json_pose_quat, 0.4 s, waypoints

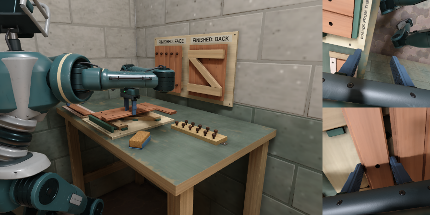R 364 -303 58, 0 0 -100, 60 80 0, 55. L 279 -47 115, 1 0 -100, -80 61 0, 61. Base. Camera -649 -681 361, 95 20 -26, 21 -98 -1
{"right": {"position": [0.364, -0.303, 0.058], "rotation": [0.001, -0.317, -0.948, -0.001], "gripper": 0.055}, "left": {"position": [0.279, -0.047, 0.115], "rotation": [0.005, -0.444, 0.896, 0.000], "gripper": 0.061}, "base": [0.000, 0.000, 0.000]}

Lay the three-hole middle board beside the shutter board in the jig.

{"right": {"position": [0.361, -0.300, 0.046], "gripper": 0.046}}
